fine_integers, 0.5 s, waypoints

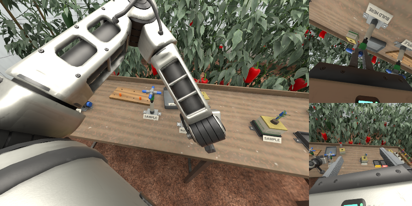R 292 -290 492, 93 24 -29, 33 -88 35, 110. L 438 47 165, 79 16 -59, -37 89 -25, 13. Base. Head 32 44. Camera 106 43 490, 61 39 -69, 54 -84 0
29219,-28989,49188,23463,7539,18303,11000,43842,4662,16483,-5653,21313,-698,1348,0,0,0,5651,7646

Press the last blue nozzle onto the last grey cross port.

29562,-28893,49120,23494,7549,18261,11000,45311,5288,16370,-5668,21162,-600,48,0,0,0,5645,7646
